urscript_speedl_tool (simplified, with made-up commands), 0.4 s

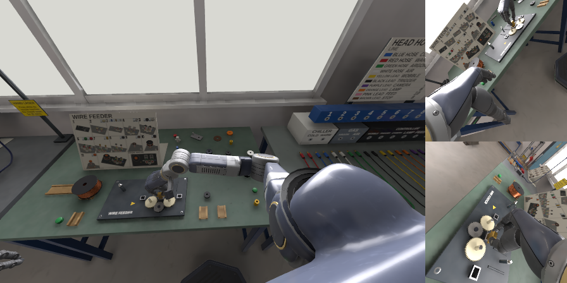R -231 592 295, -3 100 2, -100 -3 -4, 4, tips 16 34 124, 16 59 125, 7 45 63, -10 42 56, -22 42 51. L -566 514 3, 0 100 0, -34 0 -94, 96, tips 15 12 123, 21 -106 124, 4 -106 125, -13 -107 122, -28 -104 102. Base. Head -32 43. Camera 647, 0 69 73, 100 0 0

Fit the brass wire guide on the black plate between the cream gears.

right: speedl(in_tool([0.001, 0.002, 0.005, 0.00, 0.00, 0.00]), a=5)
right: rq_move(255)
right: set_thumb([-0.005, -0.040, 0.013])
right: set_index([-0.006, 0.034, 0.014])
right: set_middle([0.000, 0.000, 0.000])
right: set_ring([0.000, 0.000, 0.000])
right: set_little([0.000, 0.000, 0.000])
left: speedl(in_tool([0.000, 0.000, 0.000, 0.00, 0.00, 0.00]), a=5)
left: rq_move(0)
left: set_thumb([0.000, 0.000, 0.000])
left: set_index([0.000, 0.000, 0.000])
left: set_middle([0.000, 0.000, 0.000])
left: set_ring([0.000, 0.000, 0.000])
left: set_little([0.000, 0.000, 0.000])
set_base([0.000, 0.000, 0.000])
set_head([0.00, 0.00])
